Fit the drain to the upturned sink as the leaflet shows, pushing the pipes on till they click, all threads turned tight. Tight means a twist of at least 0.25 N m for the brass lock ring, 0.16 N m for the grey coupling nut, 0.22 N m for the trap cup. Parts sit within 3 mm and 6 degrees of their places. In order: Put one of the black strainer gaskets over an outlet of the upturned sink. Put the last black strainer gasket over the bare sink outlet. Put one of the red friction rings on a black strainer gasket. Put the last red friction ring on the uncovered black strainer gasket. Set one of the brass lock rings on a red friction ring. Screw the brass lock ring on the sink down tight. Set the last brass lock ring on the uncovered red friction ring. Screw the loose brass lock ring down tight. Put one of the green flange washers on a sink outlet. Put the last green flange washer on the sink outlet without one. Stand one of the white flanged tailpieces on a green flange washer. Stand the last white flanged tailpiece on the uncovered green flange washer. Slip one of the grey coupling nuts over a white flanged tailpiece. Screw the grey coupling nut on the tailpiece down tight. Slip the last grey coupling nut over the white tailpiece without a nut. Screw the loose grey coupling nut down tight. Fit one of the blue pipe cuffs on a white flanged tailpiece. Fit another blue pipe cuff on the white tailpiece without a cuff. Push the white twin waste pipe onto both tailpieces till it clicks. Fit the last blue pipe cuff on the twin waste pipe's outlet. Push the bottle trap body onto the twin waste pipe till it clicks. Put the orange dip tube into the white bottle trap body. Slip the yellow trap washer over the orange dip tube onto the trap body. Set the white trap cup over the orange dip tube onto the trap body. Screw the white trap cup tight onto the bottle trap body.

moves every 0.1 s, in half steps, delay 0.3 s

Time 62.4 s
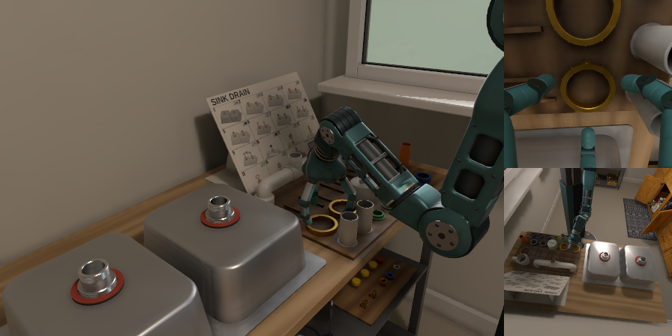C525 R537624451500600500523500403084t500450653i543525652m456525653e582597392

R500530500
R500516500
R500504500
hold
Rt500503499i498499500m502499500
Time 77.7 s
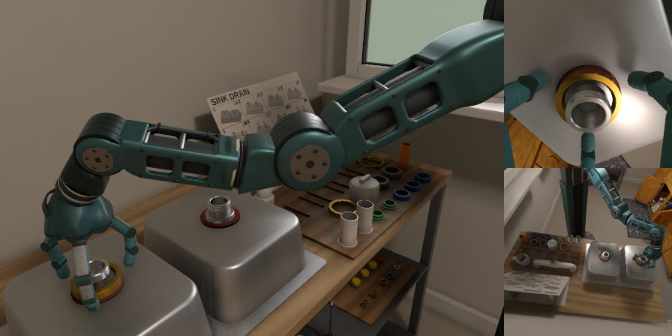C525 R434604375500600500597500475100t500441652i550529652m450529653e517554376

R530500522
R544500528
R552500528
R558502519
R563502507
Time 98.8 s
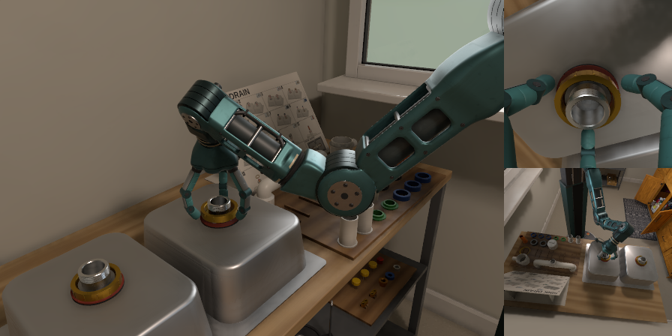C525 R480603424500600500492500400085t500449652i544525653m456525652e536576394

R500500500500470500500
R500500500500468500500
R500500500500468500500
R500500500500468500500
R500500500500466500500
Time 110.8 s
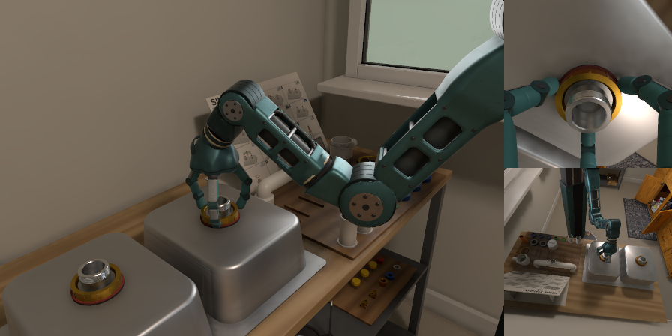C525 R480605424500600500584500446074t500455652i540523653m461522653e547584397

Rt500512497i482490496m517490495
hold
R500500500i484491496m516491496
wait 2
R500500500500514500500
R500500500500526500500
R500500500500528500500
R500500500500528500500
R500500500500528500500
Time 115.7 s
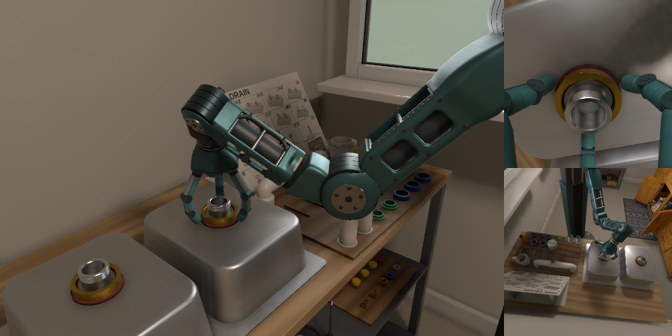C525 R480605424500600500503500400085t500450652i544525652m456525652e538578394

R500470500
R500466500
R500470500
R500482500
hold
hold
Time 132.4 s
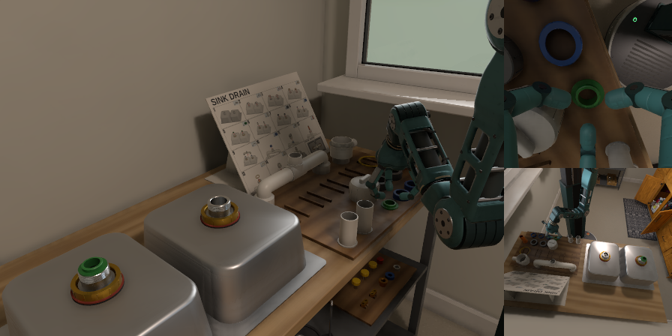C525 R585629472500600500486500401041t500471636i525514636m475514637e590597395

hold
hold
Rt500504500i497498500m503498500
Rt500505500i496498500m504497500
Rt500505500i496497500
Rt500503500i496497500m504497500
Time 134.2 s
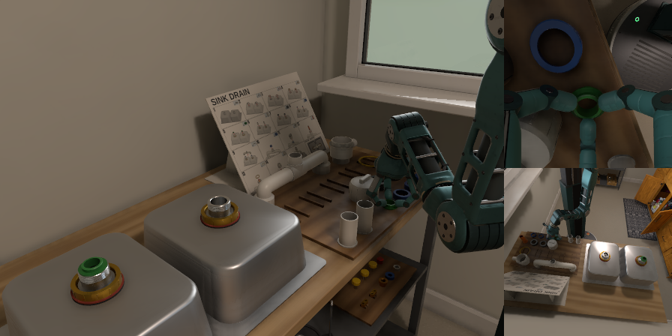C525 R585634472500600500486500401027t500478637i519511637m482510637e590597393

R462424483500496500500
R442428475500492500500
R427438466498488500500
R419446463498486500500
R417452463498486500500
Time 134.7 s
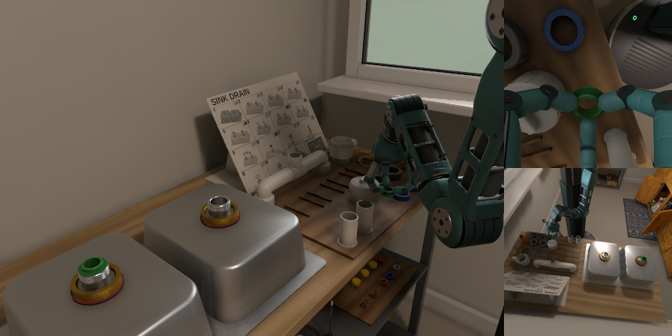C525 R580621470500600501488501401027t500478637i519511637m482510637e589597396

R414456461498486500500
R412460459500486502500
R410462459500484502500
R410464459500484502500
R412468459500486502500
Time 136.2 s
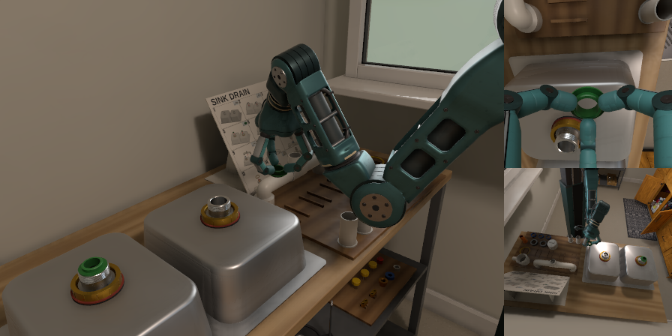C525 R508590437495600504524505403027t500478637i519511637m482510637e552586401

R421510464496500496500
R446520476498500496500
R473526488
R492518497
R500506500
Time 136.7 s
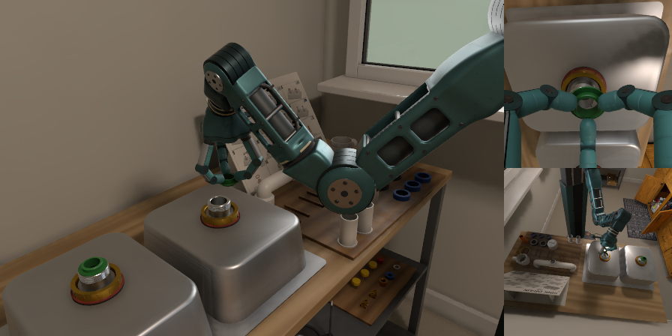C525 R484590426500600500526500403027t500478637i519511637m482510637e536576396

hold
hold
R502512500
R502524500
R500522500
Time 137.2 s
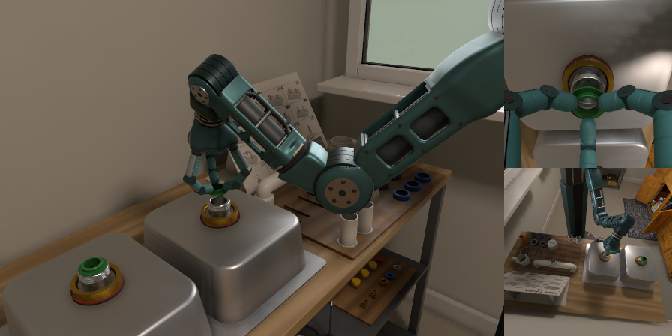C525 R480593424500600500526500404027t500478637i519511637m482510637e535576395

R500514502t500504497i493495495m507495495
R500512500
R500510500t500503498i495496496m505496496
R500506500t500501500i498499499m502499499
Rt500499500i501500500m499500500
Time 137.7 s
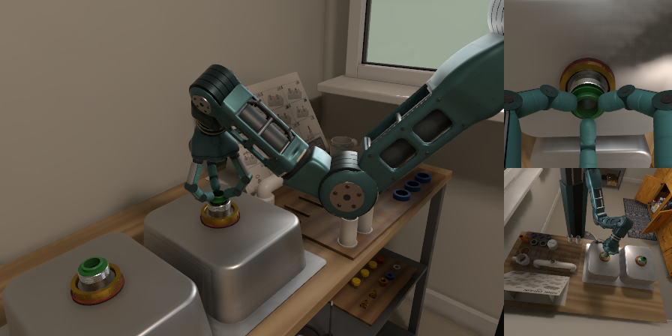C525 R480597424500600500526500404027t500478636i519511637m482510637e537577395

Rt500498500i501501500m499501500
Rt500497500i502501500m498501500
Rt500494500i506503500m494504500
Rt500494500i507504500m493504500
hold
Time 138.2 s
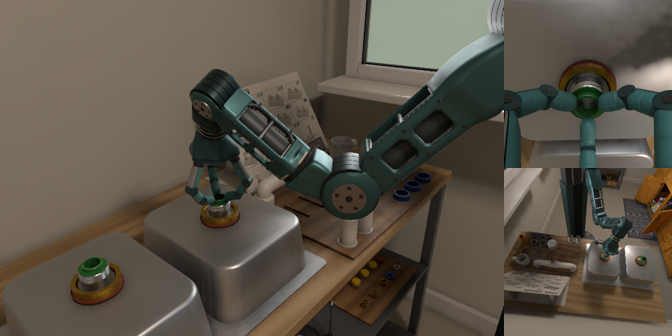C525 R480599424500600500526500404028t500477636i519511637m482511637e538578395

hold
hold
hold
hold
R504480500t500499500i501500500m499501500
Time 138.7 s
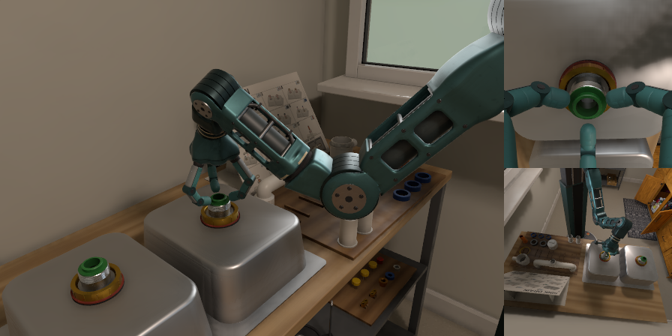C525 R480599424500600500526500404044t500470636i526515637m474515637e538578395

R512462501500498500500
R547468508500496500500
R584484515500492502500
R602500518500492502500
R606512517500494500500
R608520517500494500500
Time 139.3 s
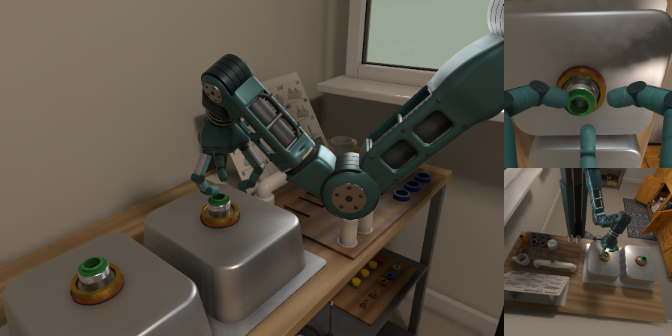C525 R487593425500600500529500404046t500469636i527516637m473516637e539578396

R606524517502496500500
R604528517
R604530517500500496500
R604534517498502496500
R600538518498506496500
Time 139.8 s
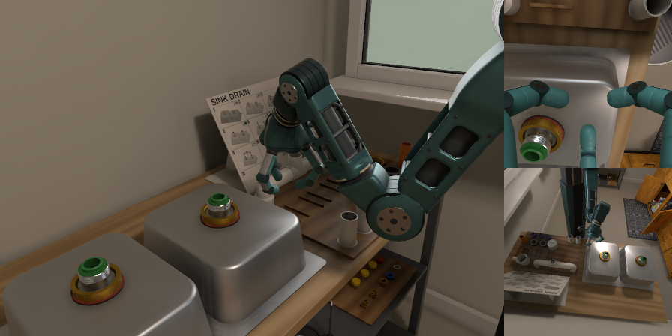C525 R516597430498600501534502406046t500469636i527516637m473516637e559590396

R594544516500508498500
R581548513500508498500
R555544509500506498500
R527536506500504500500
R510522501
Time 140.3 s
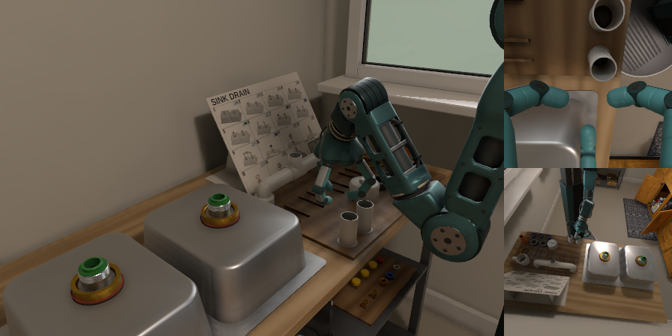C525 R544608435500600500530500404046t500469636i527516637m473516637e582597390

R502508500
hold
hold
R500514500
R502528500
R502534500
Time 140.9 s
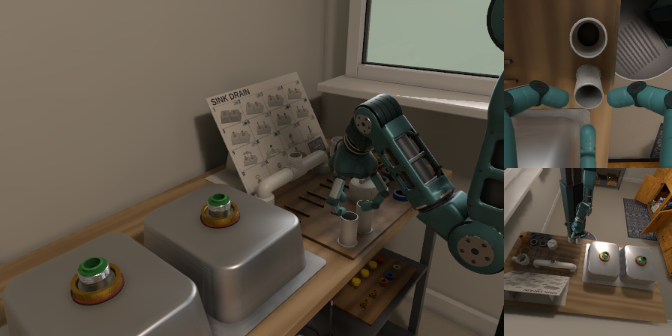C525 R550614436500600499527500404046t500469636i527516637m473516637e591598383

R500534500
R500530500
R500522500
R500512500
R500504500
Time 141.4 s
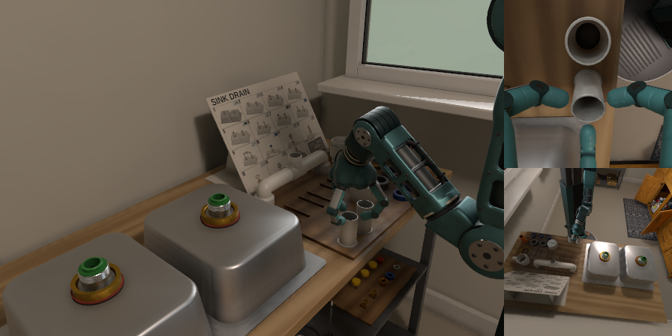C525 R550621436500600499527500404046t500469636i527516637m473516637e594598379

hold
Rt500501500i497498499m503498499
Rt500503500i495497499m505497499
Rt500503500i495497500
Rt500505500i496498500m504498500
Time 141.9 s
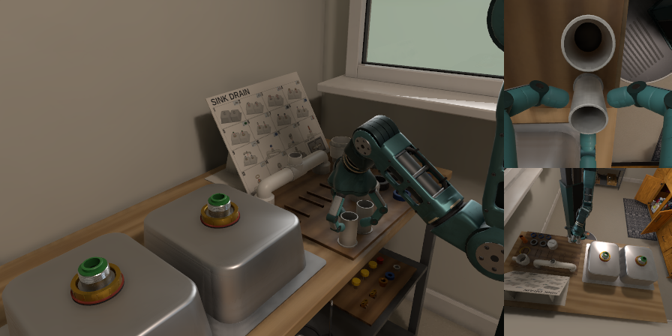C525 R550625436500600500527500404046t500469636i527516637m473516637e596598378

Rt500505500i496498500m504498500
Rt500499500i499500500m501500500
Rt500501498i496498497m504498497
Rt500505497i492495495m508495495
Rt500508496i489494494m510494494
hold
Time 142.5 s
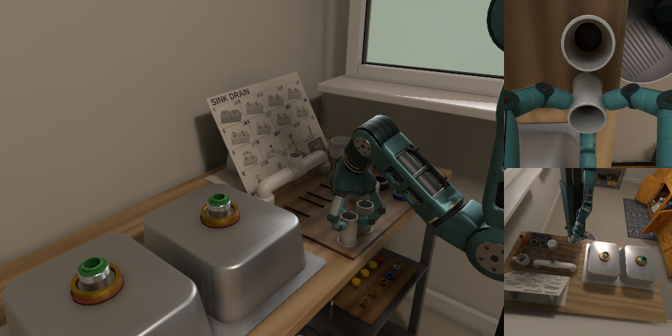C525 R550624436500600500527500404035t500473637i522513637m478513637e596598378

Ri491495495
Rt500506497
hold
R500496500
R500478500
R498458500
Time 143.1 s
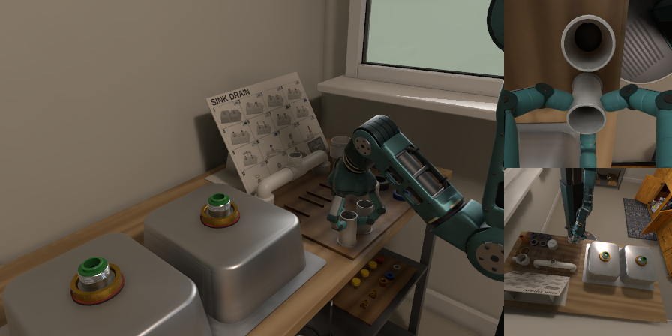C525 R550625436500600500527500404033t500474636i520512636m479512635e596598378

R482436503500498500500
R464420505500494498500
R442422505502490500500
R424430504502486502500
R416438499502486504500
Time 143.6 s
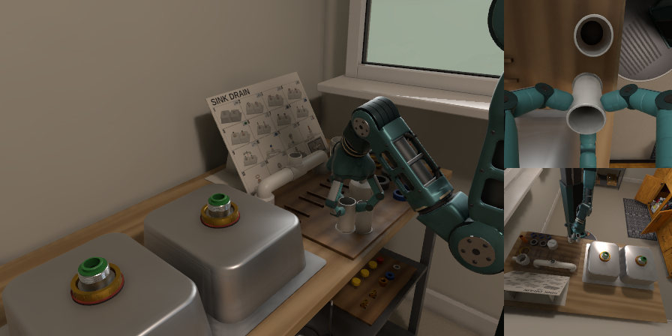C525 R547613436500600500528500404033t500474636i520512636m479512635e591598383

R411444493502486504500
R410450485504486506500
R410452479505486510500
R409456471505488510500
R411458463503488508500
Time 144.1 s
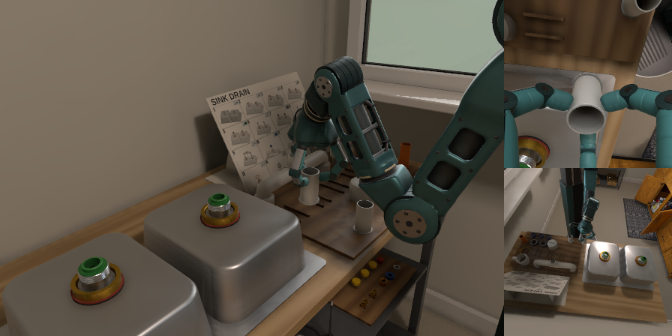C525 R525595436497600503540504409033t500474636i520512636m479512635e568593398

R414462457500488506500
R414464453500488504500
R415468447498488502500
R417470441498488498500
R421472438498488494500
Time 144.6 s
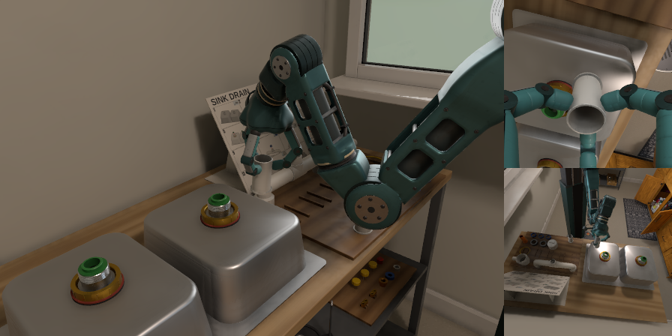C525 R501584427490599505550509414033t500474636i520512636m479512635e550585398

R420474436496488494500
R422478432496490494500
R422480430497492492500
R422482430497492492500
R422484430498494494500
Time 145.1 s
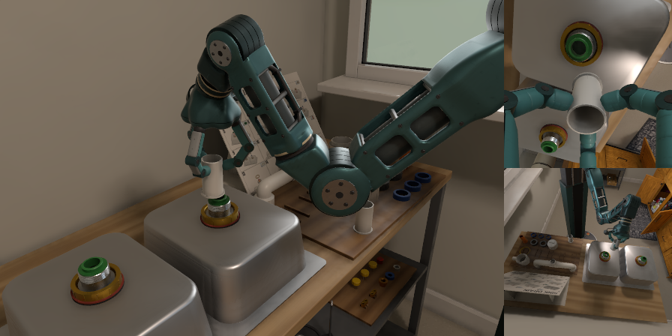C525 R478576410494600501560504420033t500474636i520512636m479512635e532574391

R422486432500494498500
R420490432
R418498435500498502500
R419506439
R423516448
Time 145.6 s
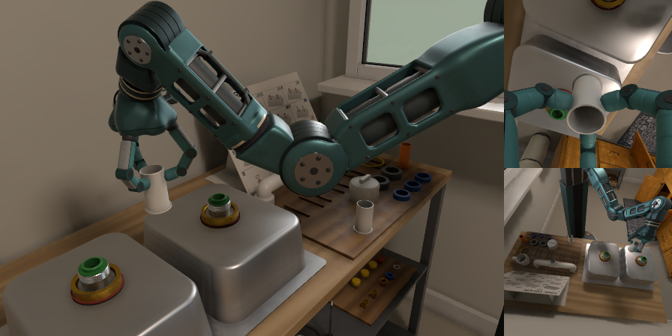C525 R457572390501600500565500424033t500474636i520512636m479512635e519558380

R432526457
R454534474
R475538488
R490528497498502502500
hold
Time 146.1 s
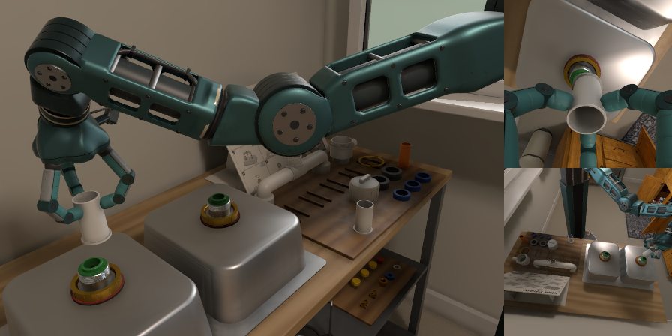C525 R437576376501600501566500425033t500474636i520512636m479512635e511539371

hold
hold
R502516502500500502500
R502530502502500504500
R500528500
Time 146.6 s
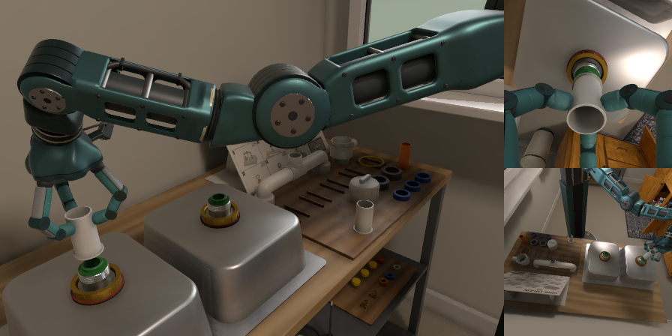C525 R435580375500600500565500424033t500474636i520512636m479512635e510536371

R498518500
R500514500m509493495
R502512500t500505498i494496497m507495496
R500506500t500502499i498499499m502498499
Rt500499500i501500500m499500500
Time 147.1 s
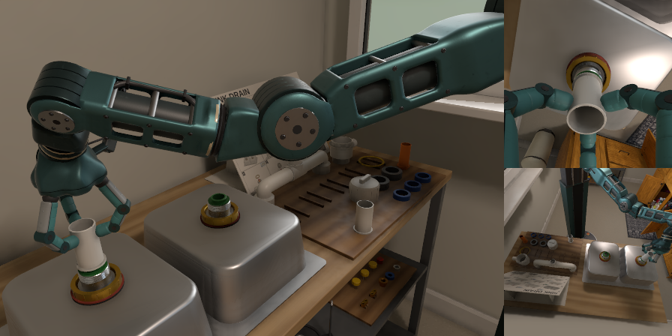C525 R435586375499600501565502424033t500474636i520512636m479512635e511540370

Rt500499500
Rt500498500i501501500m499501500
Rt500498500i502501500m498501500
Rt500495501i506503500m495503500
hold
Rm496502501
Ri502501501
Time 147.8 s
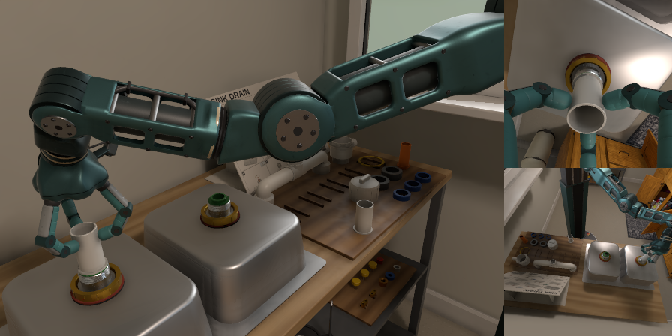C525 R435587375499600501565501424038t500471636i522513636m477513636e511540370

hold
hold
R500482500500500498500
R502462502498500496500t500501500
R515448509t500503499i497498499m503498499
R532446517500498500500t500502499i499500499m501500499
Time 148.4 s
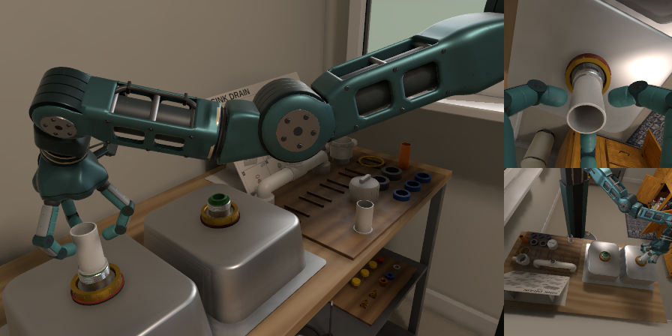C525 R435587375499600501565502424049t500467637i528516637m472516637e511540370

R555466532t500503499i496498498m504498498
R574486544500496500500t500499500i501500500m499500500
R587502551t500499500
R595508554500498498500
R597514556
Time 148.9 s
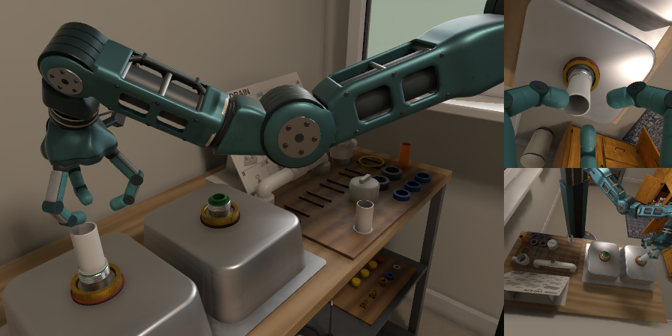C525 R441576379499600500566501425044t500469636i526515636m474515636e513545373

R597516556500500500500
R595518556502500504500
R597520556503502508500
R597522554503504508500
R595524554503504508500
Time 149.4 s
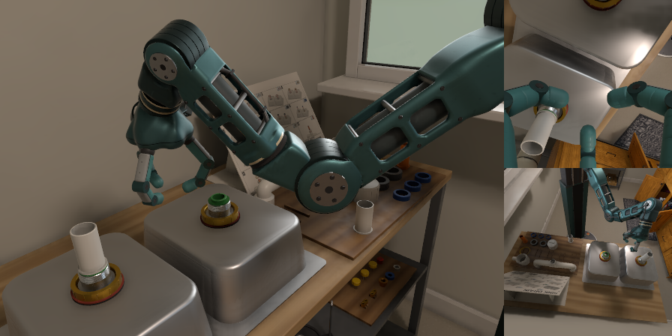C525 R466578393498600500567501426046t500469636i527516636m473516636e526567381

R595526554503506508500
R593526555504508506500
R593526555504510502500
R593526555502514500500
R593528555502516496500
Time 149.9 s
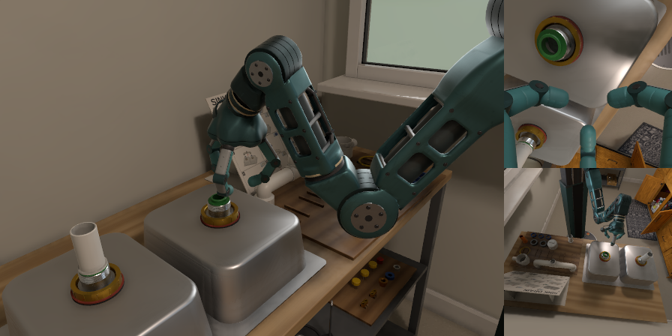C525 R493584408489599502564509424046t500469636i527516636m473516636e545584389

R591528553501516494500
R591530553499518492500
R589532553497520492500
R589534553495522490500
R591536553493524491500
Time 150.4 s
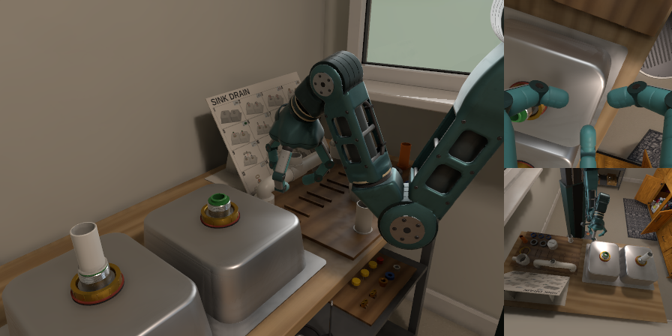C525 R518591423489599506554511417046t500469636i527516636m473516636e565593393

R589536553493526491500
R587540553495526492500
R582546549498526494500
R578550544500524496500
R557546531500518498500
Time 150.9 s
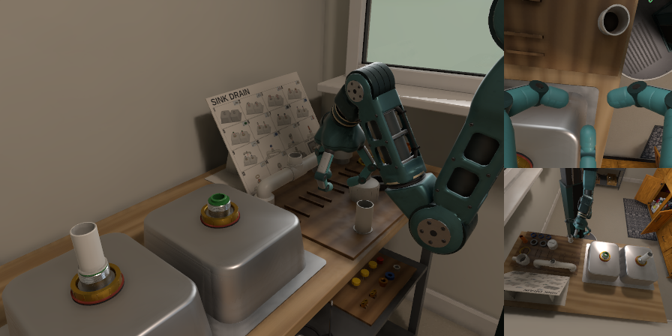C525 R544601438498600501535502406046t500469636i527516636m473516636e580596393

R530540518502510500500
R511528509
hold
hold
hold
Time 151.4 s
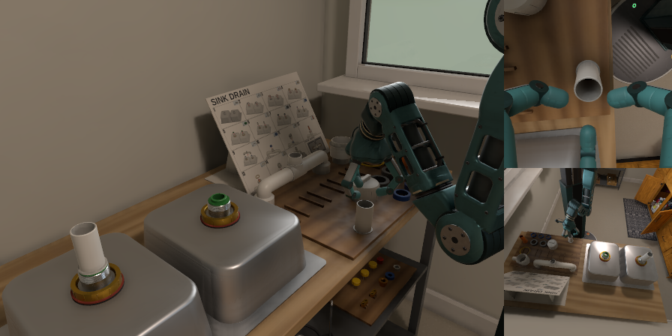C525 R561613448500600499517499401046t500469636i527516636m473516636e589598387

hold
R500514500
R502528498
R502534498
R502536500
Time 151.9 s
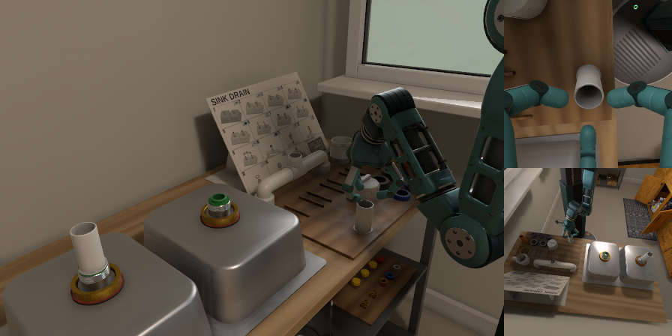C525 R561615448500600500517500401046t500469636i527516636m473516636e590598386

R500530500
R500522500
R500512500
hold
hold
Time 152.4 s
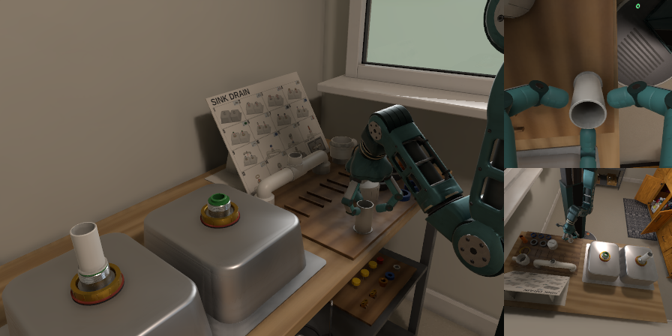C525 R562623448500600500517500401046t500469636i527516636m473516636e592598381

Rt500502500i498499500m502499500
R500500500t500504500i496498500m504498500
Ri496498500
Rt500505500i496498500m504498500
Ri496498500m504498500
Rt500503500i496498500m504498500
Rt500500499i497499498m502499498
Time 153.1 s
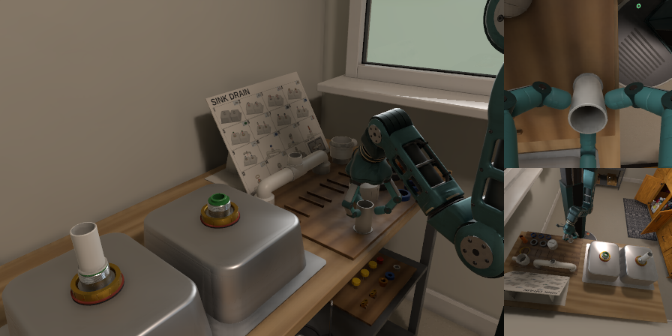C525 R562625448500600500517500401039t500472636i524514636m476514636e593598380

Rt500503498i494496496m506497496
Rt500506496i490494493m510494493
hold
Ri491495495m509495495
hold
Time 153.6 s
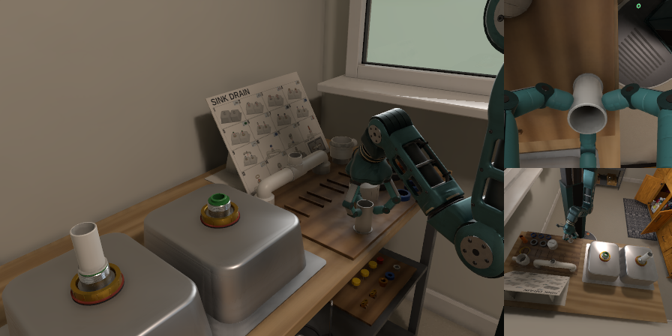C525 R562624448500600500517500401034t500474636i521512636m478513635e593598380

hold
R496478498
R490456497500496500500
R467440491500488500500
R443430485498480500500
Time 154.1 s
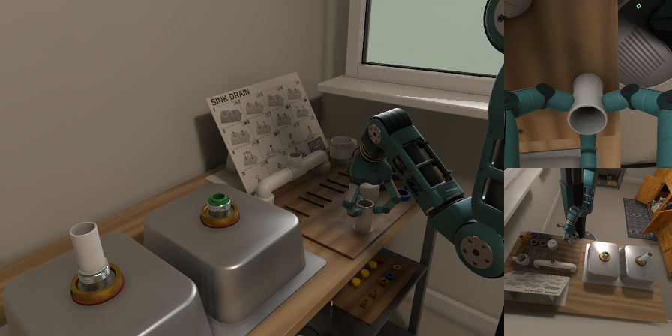C525 R562624448500600500517500401033t500475635i521512635m479512635e593598380

R428430480498474500500
R420434477500474500500
R414438475502474502500
R411442473504474506500
R411444473507474507500
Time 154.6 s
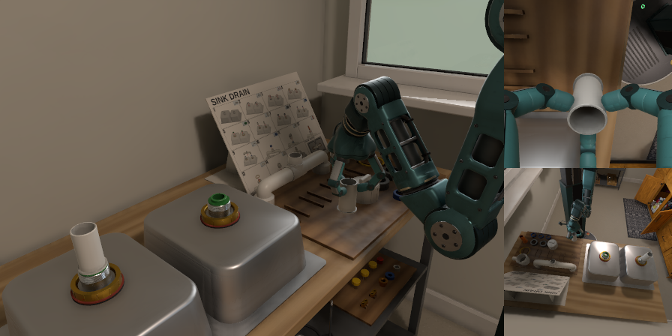C525 R548607444500600500533500406033t500475635i521512635m479512635e585597391

R411446473507476507500
R409450473505478508500
R407452472503478508500
R405454472502480506500
R405456472500482504500
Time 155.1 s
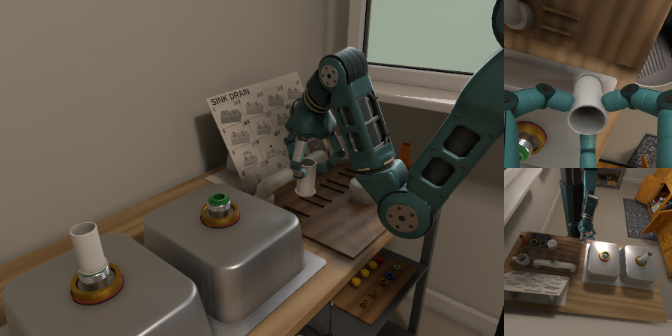C525 R524591437495600506554508416033t500475635i521512635m479512635e566592400

R403462472498484500500
R402468474496484496500
R404478474496486494500
R410490475495490492500
R438510483495494490500
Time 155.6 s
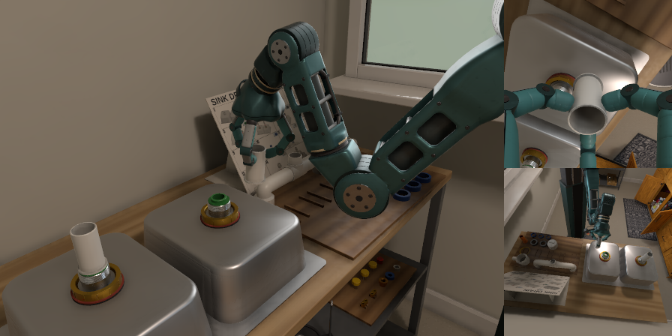C525 R497579429492600505568509427033t500475635i521512635m479512635e546582401

R471524492495496492500
R492518497498498496500
R500506500
hold
hold
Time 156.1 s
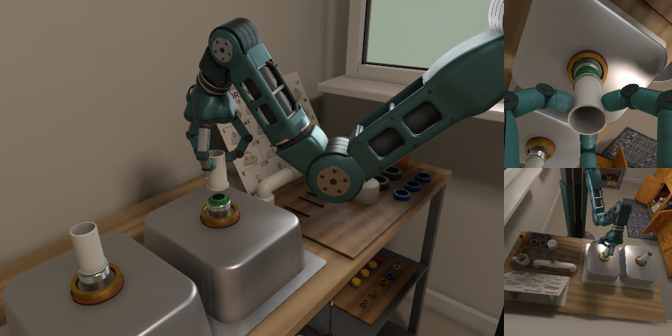C525 R480580424500600500574500432033t500475635i521512635m479512635e534573400

R500516502502500502500
R500530502
R500528500502500502500
R500518500
R500514500
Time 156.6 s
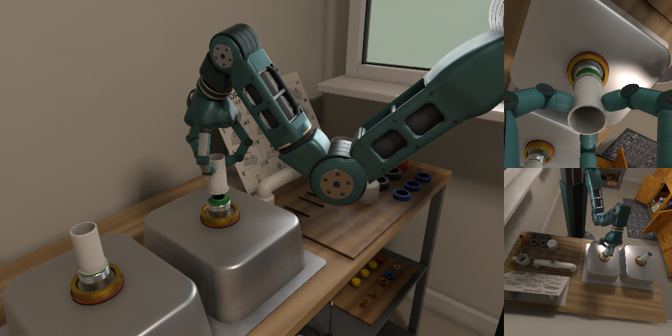C525 R480583425500600501574501432033t500475635i521512635m479512635e535574400

R500512500t500504498i494496497m506496497
R500506500t500501499i498498499m502498499
Rt500499500i501500500m499500500
Rt500499500
Rt500498500i501501500m499501500
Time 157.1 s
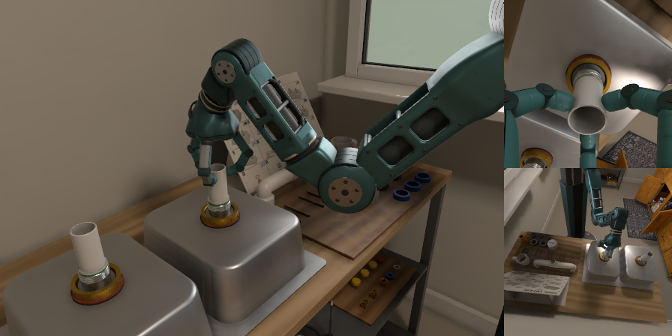C525 R480588425499600502574502432033t500475635i521512635m479512635e538577398

Rt500498500i502501500m498501500
Rt500495501i505503501m495503501
Ri505503501
hold
Rt500498501m498501501
hold
